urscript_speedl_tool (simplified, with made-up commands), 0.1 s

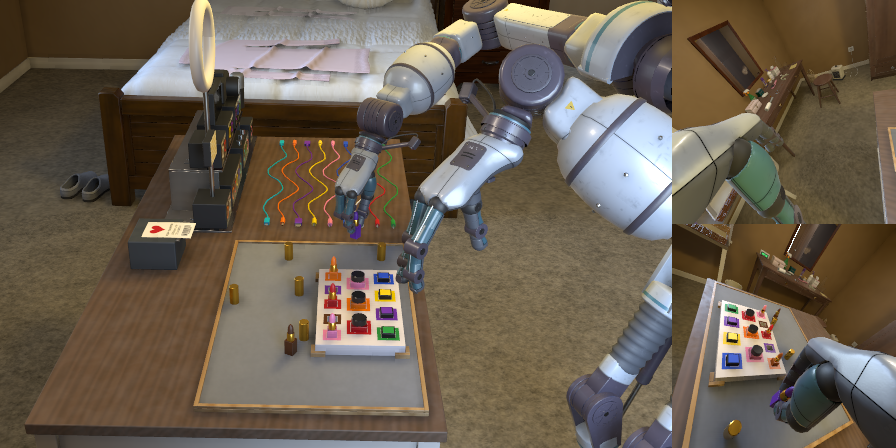R 57 851 1651, 0 100 0, -61 0 -79, 3, tips 21 41 152, 24 75 154, 9 53 88. L 155 530 937, 0 100 0, 74 0 67, 119, tips 22 14 152, 30 -130 154, 6 -130 154. Camera 962, 1 46 89, 100 -2 0

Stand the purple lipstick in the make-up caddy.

right: speedl(in_tool([0.052, 0.103, -0.041, -0.04, 0.01, 0.64]), a=5)
right: rq_move(255)
right: set_thumb([0.000, 0.000, 0.000])
right: set_index([0.000, 0.000, 0.000])
right: set_middle([0.000, 0.002, -0.011])
left: speedl(in_tool([0.001, 0.000, 0.000, 0.00, 0.00, 0.00]), a=5)
left: rq_move(0)
left: set_thumb([0.000, 0.000, 0.000])
left: set_index([0.000, 0.000, 0.000])
left: set_middle([0.000, 0.000, 0.000])
